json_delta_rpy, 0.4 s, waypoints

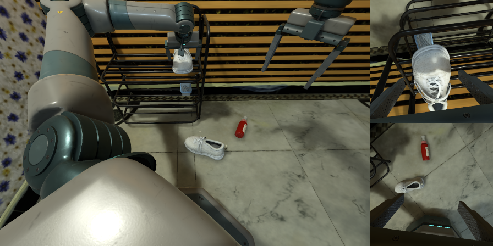R 639 107 607, 0 0 -100, 0 -100 0, 128. L 627 572 508, 40 42 -82, -73 68 -1, 128. Camera 108 55 877, 45 43 -78, 70 -72 0

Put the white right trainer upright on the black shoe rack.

{"right": {"position": {"x": 0.0, "y": 0.0, "z": 0.1}, "rotation": {"roll": 0.1, "pitch": -0.1, "yaw": 0.0}}, "left": {"position": {"x": -93.2, "y": -103.2, "z": 18.2}, "rotation": {"roll": -0.4, "pitch": 1.1, "yaw": 1.5}}}
